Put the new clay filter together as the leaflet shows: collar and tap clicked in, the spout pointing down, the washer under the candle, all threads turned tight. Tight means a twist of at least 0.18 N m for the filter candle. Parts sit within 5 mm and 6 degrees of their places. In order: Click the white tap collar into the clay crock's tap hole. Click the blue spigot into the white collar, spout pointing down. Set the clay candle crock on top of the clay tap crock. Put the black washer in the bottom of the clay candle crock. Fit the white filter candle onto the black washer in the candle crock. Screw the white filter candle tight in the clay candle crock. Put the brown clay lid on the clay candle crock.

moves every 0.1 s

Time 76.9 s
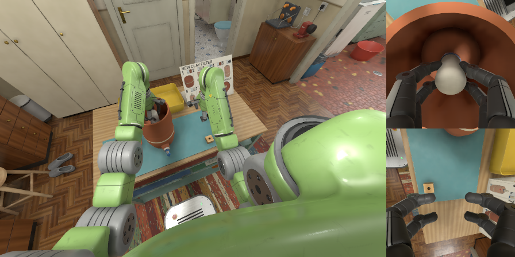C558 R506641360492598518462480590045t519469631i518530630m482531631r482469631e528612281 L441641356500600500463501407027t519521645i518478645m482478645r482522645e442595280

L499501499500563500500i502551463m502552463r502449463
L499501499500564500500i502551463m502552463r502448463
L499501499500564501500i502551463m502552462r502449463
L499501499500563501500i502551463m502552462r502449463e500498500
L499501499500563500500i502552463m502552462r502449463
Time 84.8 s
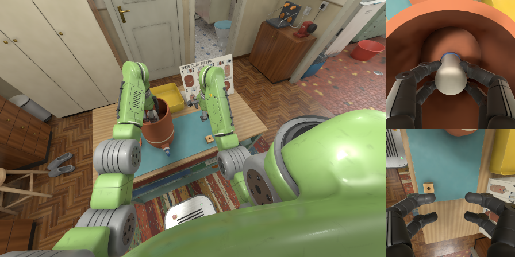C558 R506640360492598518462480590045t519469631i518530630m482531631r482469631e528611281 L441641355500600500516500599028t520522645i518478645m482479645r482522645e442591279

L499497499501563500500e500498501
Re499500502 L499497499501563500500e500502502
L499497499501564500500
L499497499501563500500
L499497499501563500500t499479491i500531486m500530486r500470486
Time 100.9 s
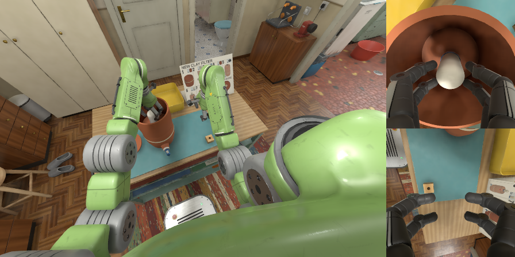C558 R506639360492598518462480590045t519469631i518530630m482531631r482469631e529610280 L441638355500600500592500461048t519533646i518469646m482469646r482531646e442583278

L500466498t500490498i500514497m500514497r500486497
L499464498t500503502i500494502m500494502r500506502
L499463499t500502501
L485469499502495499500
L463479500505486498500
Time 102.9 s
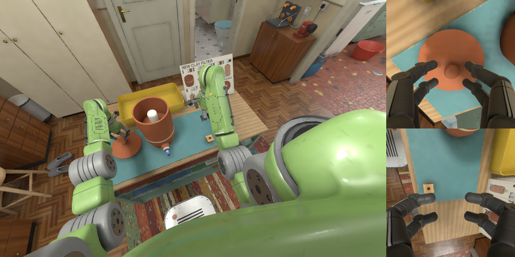C558 R506639360492598518462480590045t519469631i518530630m482531631r482469631e529610281 L387679344501600500599499487046t519531647i518469647m482469647r482531647e419605274

L501510499
hold
hold
hold
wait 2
L501499500
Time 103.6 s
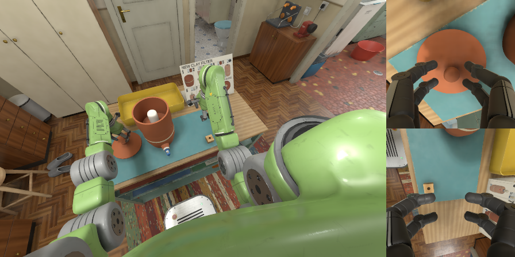C558 R506639360492598518462480590045t519469631i518530630m482531631r482469631e529610281 L387680344500600500599500487046t519531647i518469647m482469647r482531647e419606274

hold
hold
hold
L502505499
L503511500
L502515500499500500500
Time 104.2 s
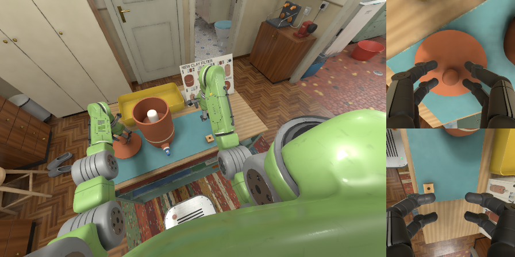C558 R506639360492598518462480590045t519469631i518530630m482531631r482469631e529610281 L387683345500600500599500487046t519531647i518469647m482469647r482531647e419607275

L501515499t500497500i500503500m500503500r500497500
L501514499t500492500i500509500m500509500r500491500
L501512499t500488500i500512500m500513500r500488500
L501506499t500497500i500502500m500502500r500498500
Lt500488496i500518494m500518494r500482494
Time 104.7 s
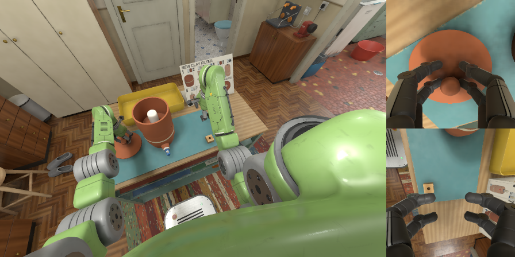C558 R506639360492598518462480590045t519469631i518530630m482531631r482469631e529610280 L388689345500600499599500487029t519522647i518478647m482478647r482523647e418608276

L501500498t500474488i500537481m500537481r500463481
Lt500461477i500551463m500551463r500449463
Lt500469479i500541467m500551460r500449460
Lt500479486i500528479m500546467r500454467
Lt500485491i500521487m500540476r500460476
Lt500491495i500513493m500532483r500468483
L500496499t500497498i500505498m500524489r500476489
L500488499t500504501i500496502m500515495r500485495
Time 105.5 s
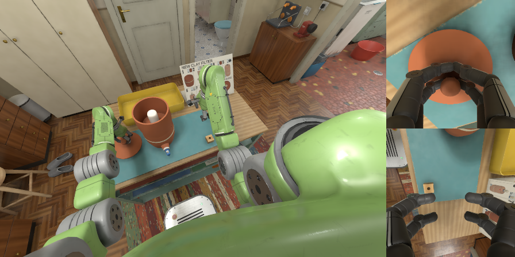C558 R506639360492598518462480590045t519469631i518530630m482531631r482469631e529610280 L388689344500600500599500487000t519508641i518498639m482484645r482517645e418609276

L500478499t500510503i500486505m500505499r500494499e501497498
L500469499t500512504i500483506m500501500r500498500
L501465499t500505502i500493503m500509497r500491497
L500455502500498500500t500486494i500518491m500528487r500472487
L499448503499497499500t500470483i500539474m500545470r500455470
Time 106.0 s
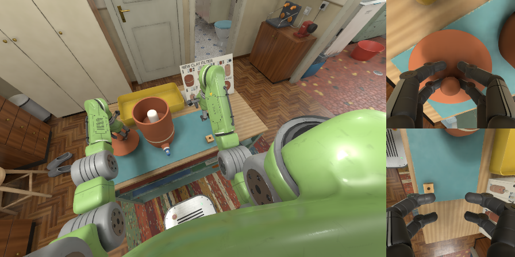C558 R506639360492598518462480590045t519469631i518530630m482531631r482469631e529610280 L388677344500600500599500488018t519518645i518485644m482482646r482518646e419605274

L498441505499496498500t500467478i500542465m500551459r500449459
L498440506500495498500t500479486i500528478m500548464r500453464
L499439506500495499500t500485491i500520487m500541473r500459473
L500439504500495499500t499491495i500512494m500534481r500467481
L501438504501495499500t500498498i500504498m500526487r500475487
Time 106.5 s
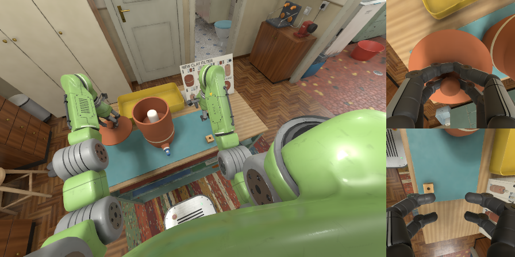C558 R506639360493598518462480590045t519469631i518530630m482531631r482469631e529610280 L387645348503600501600497496000t519508640i518498638m482483646r482516645e417590277

Re499499502 L503438504502495499500t500504501i500495502m500517493r500484493e496470508
L507439505502495499500t500510504i500486506m500507498r500494498e498471509
L513441506502495499500t500513505i500482508m500501500r500499500
L525449508501496500500t500504502i500494503m500511496r500489496
L538459509500497500500t500483491i500523487m500533482r500467482
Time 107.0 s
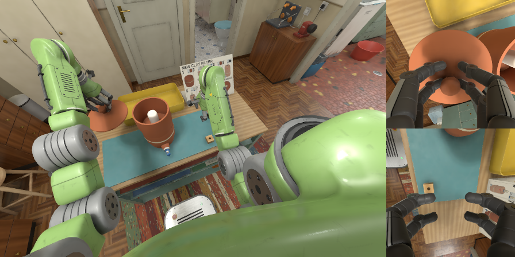C558 R506639360493598518462480590045t519469631i518530630m482531631r482469631e529610280 L392617352504600505600496505020t519520645i518483645m482482646r482519646e419576280

L550471510t500466479i500544466m500549463r500451463
L556480511499499500500t500468479i500541466m500551459r500449459
L558488510499500501500t500479487i500527479m500548463r500452464
L558491508498500501500t500485491i500520487m500542471r500458472
L558494506498501501500t500492495i500513493m500536479r500465480
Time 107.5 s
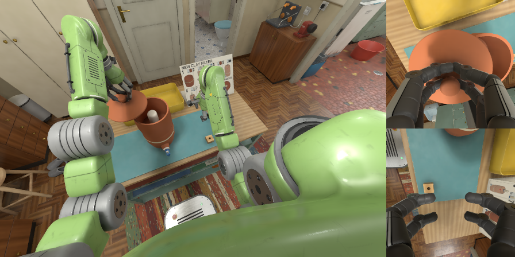C558 R506639360492598518462480590045t519469631i518530630m482531631r482469631e529610280 L419608357502600503600498507000t519507639i518498637m482483645r482516645e431571283

L557496505498501502500t500498499i500505498m500528486r500473487
L549503503498501502500t500504501i500496502m500519492r500482492
L538510501498501501500t500510504i500487506m500509497r500492497
L520516499t500514505i500481508m500502500r500499500
L505517498t500504502i500494503m500511496r500489496
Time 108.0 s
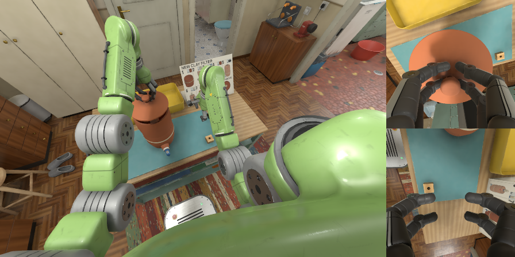C558 R506639360492598518462480590045t519469631i518530630m482531631r482469631e528610280 L441612359499600500600501505013t519517643i518488643m482483646r482518646e442572285

L498511497t500482492i500522487m500533482r500467482
Lt499465479i500544466m500549462r500451463
L499497498t499469480i500540467m500551459r500449459
Lt500480486i500527479m500548462r500452463
Lt500486491i500520487m500542471r500458472
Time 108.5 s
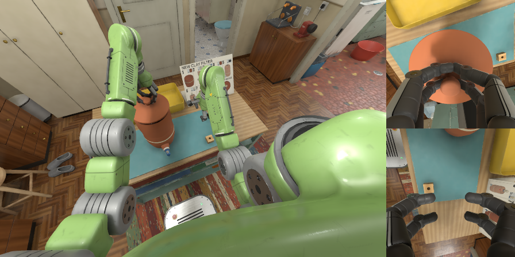C558 R506639360492598518462480590045t519469631i518530630m482531631r482469631e529610280 L441615359500600500600500505000t518507639i518498637m482484645r482517645e443575285

Lt500492495i500512493m500535479r500465479
Lt500498498i500504498m500527486r500473486
Lt500504502i500496503m500518492r500481492
Lt500510504i500487507m500509497r500491497
Lt500514506i500481509m500501500r500499500
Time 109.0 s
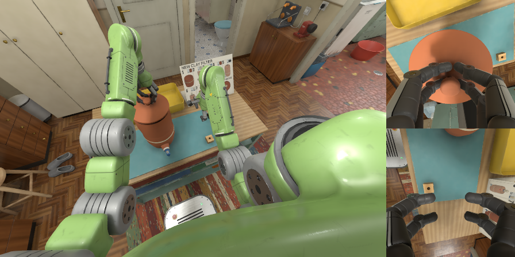C558 R506639360492598518462480590045t519469631i518530630m482531631r482469631e529610280 L441615359500600500600500505007t518515642i518491642m482483646r482518646e442575285

Lt500506503i500492504m500509497r500491497
Lt500484492i500521487m500532483r500468483
Lt500466479i500543466m500548464r500452464
Lt500467478i500542465m500551458r500449459
Lt500479486i500527479m500549461r500451462
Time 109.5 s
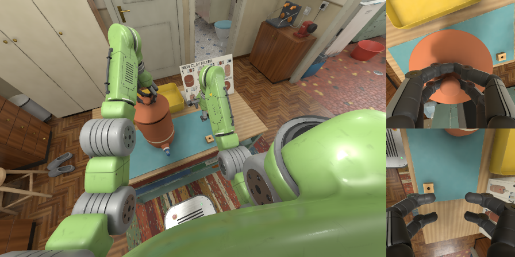C558 R506639360492598518462480590045t519469631i518530630m482531631r482469631e529610280 L441615359500600500600500505000t518508639i518499636m482484645r482517645e442575285

L500500498t500485491i500520487m500543470r500457471
L499504497t500491495i500512493m500536478r500464479
L499508497t500497499i500505499m500528486r500472486
L499509497t500503502i500496503m500520492r500481492
L499506498t500510503i500488506m500510496r500490496
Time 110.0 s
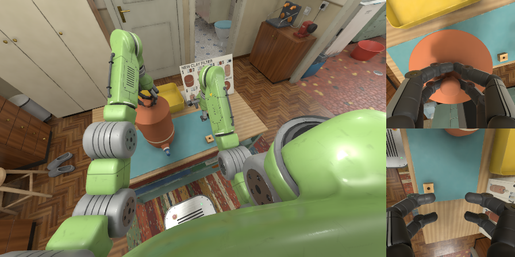C558 R506639360492598518462480590045t519469631i518530630m482531631r482469631e529610280 L441619359500600500600500505000t518510641i518496639m482483646r482517645e442578285

L500502498t500514505i500480508m500501500r500499500
Lt500508503i500489505m500506498r500494498
Lt500486494i500518490m500529485r500471485
Lt500467481i500542469m500546467r500454467
Lt500466478i500544464m500551459r500449459
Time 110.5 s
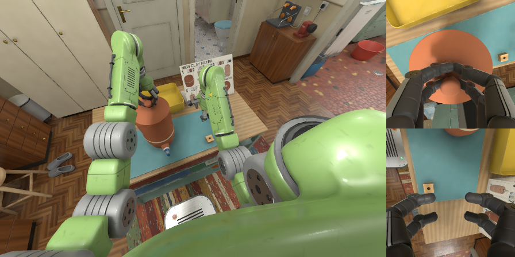C558 R506639360492598518462480590045t519469631i518530630m482531631r482469631e529610280 L441620359500600500600500505000t518508639i518498637m482483646r482517645e442579285

Lt500477485i500529476r500450460
Lt500482488i500524483m500546466r500454466
L499498498t501488493i500517490m500540475r500460475
Lt501493495i500511494m500534480r500466480
Lt500498498i500505498m500528485r500471485
Lt500512503i500487505m500510495r500490495
Lt500525507i500469510m500490501r500509501
Lt500527506i500465509m500485501r500514501
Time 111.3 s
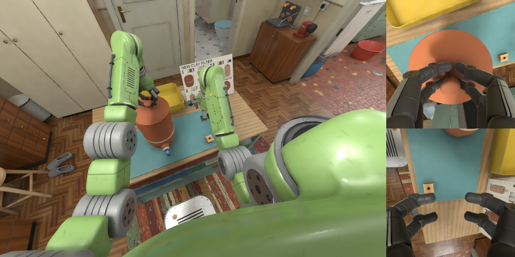C558 R506639360492598518462480590045t519469631i518530630m482531631r482469631e529610280 L440620359500600500600500505014t518519642i518488642m482482645r482518645e442579285

Lt500518504i500475505m500484501r500516501
Lt500506501i500490501m500489501r500511501
Lt500499501i500499500m500497501r500504501
hold
Lt500497500i500502500r500498500
Li500502500m500501500
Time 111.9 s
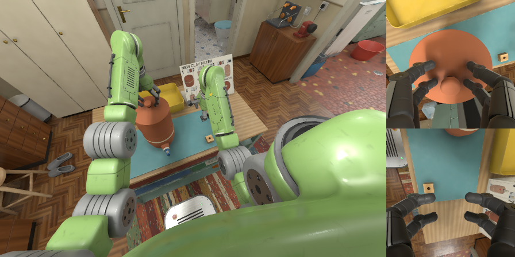C558 R506639360492598518462480590045t519469631i518530630m482531631r482469631e529610280 L440620359500600500600500505051t518533646i518466647m482469647r482531647e442578285

hold
L500499498t500499500i500502500
Lt500499500
L500498498
L500491498t500499500
L499481499i500501500
L496472497502500498500
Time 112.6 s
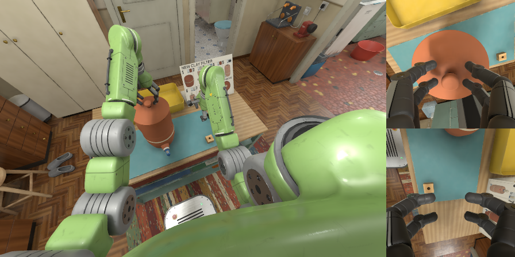C558 R506639360492598518462480590045t519469631i518530630m482531631r482469631e529610280 L440615359500600500600500505048t518532646i518468647m482469647r482531647e442576285

L492470495504500497500
L483476488509500494500
L472486481515500490500
L463492472519500488500
L460493466520500488500
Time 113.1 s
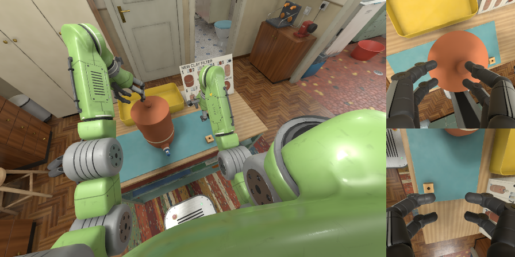C558 R506639360492598518462480590045t519469631i518530630m482531631r482469631e528610280 L430606353513597520599487503047t518532646i518469647m482469647r482531647e434581273

L461493462520500489500
L464494461519499490500
L470495465516499493500
L479496473511500496500
L488498484506500498500
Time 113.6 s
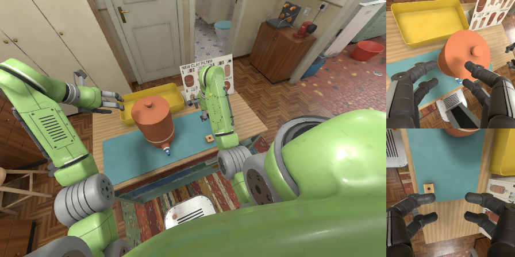C558 R506639360492598518462480590045t519469631i518530630m482531631r482469631e529610281 L414602337526583549596472497047t518532646i518469647m482469647r482531647e426598254

hold
hold
L501500499
hold
hold
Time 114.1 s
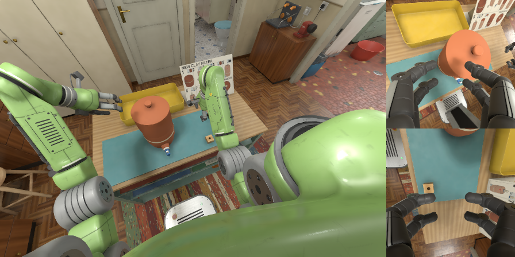C558 R506639360492598518462480590045t519469631i518530630m482531631r482469631e529610281 L413603336526583550596471497047t518532646i518469647m482469647r482531647e426599252

hold
hold
hold
hold
hold
hold
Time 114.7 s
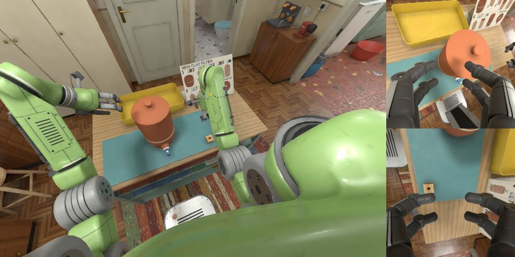C558 R506639360492598518462480590045t519469631i518530630m482531631r482469631e529610281 L413603336526583550596471498047t518532646i518469647m482469647r482531647e426599252

hold
hold
hold
hold
hold
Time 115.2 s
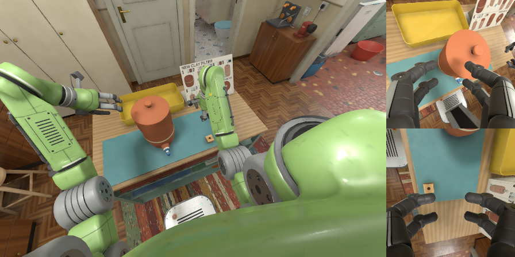C558 R506639360492598518462480590045t519469631i518530630m482531631r482469631e529610281 L413603336526583550596471498047t518532646i518469647m482469647r482531647e426599252

done
